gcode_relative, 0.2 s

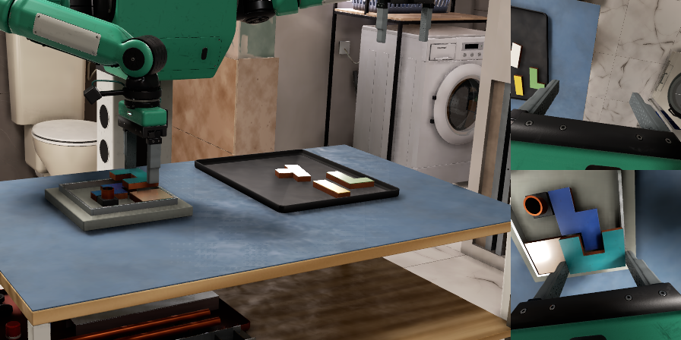R 628 -305 58, 0 0 -100, -100 -2 0, 88. L 567 342 281, 0 0 -100, 0 100 0, 110. Camera 2019 -911 476, -82 50 -26, 51 86 4

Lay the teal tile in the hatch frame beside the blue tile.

T1 G91 G1 X0.4 Y0.2 Z-2.8 A0.0 B0.0 C-0.2 S78.0
